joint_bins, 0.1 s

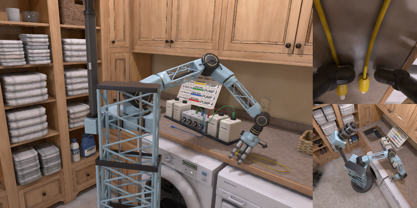R joints 50 69 -42 87 -126 -68 -86, 245 -630 968, 9 34 -94, -89 45 8, 25, tips 0 -25 157, 30 124 157, 0 23 160, -30 125 157. Torso joints 728. Base. Camera -1172 -322 1669, 95 16 -27, 18 -98 2

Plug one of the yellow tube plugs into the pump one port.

127 127 128 130 128 129 128 42 128 128 128 128 128 128 128 128 128 128 128 128 128 128 128 128
